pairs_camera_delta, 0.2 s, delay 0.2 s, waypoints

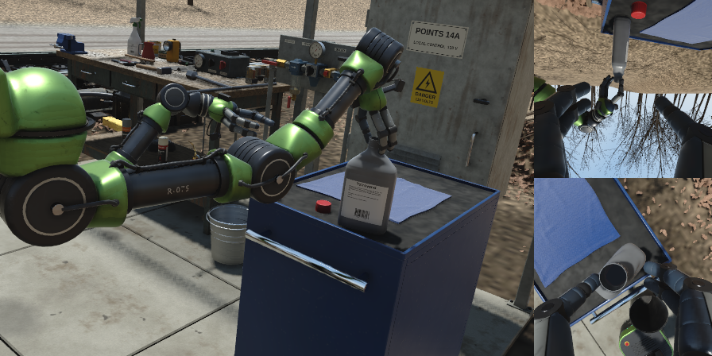R 249 -82 1235, 25 86 46, 36 36 -86, 53, tips 0 -36 145, 12 34 146, -12 34 147. L -16 -132 1376, 87 38 -30, 41 -26 87, 81, tips 0 50 146, 12 -49 147, -12 -49 147. Camera 1428, 10 -94 -32

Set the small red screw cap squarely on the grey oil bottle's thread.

R: position x=+3 y=-26 z=-9 grip=-1 thumb thumb_x=+0 thumb_y=+0 thumb_z=+0 index index_x=+0 index_y=+0 index_z=+0 middle middle_x=+0 middle_y=+0 middle_z=+0 | L: position x=+3 y=-27 z=-9 grip=-1 thumb thumb_x=+0 thumb_y=+0 thumb_z=+0 index index_x=+0 index_y=+0 index_z=+0 middle middle_x=+0 middle_y=+0 middle_z=+0
